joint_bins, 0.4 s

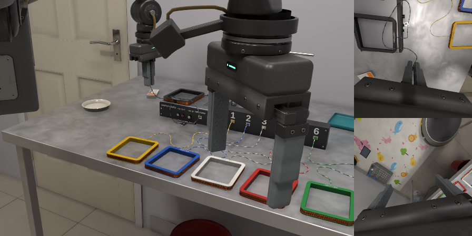R joints -2 117 4 128 -73 23 132, 340 -484 258, -1 0 -100, -1 100 0, 110. L joints 109 38 -115 122 -70 4 -69, 468 272 133, 2 -2 -100, -87 -49 -1, 6. Torso joints 799. Base. Camera 148 -772 444, 34 86 -37, 93 -37 1

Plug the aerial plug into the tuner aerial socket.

128 128 128 128 128 128 128 255 124 93 136 163 132 119 80 0 128 128 128 128
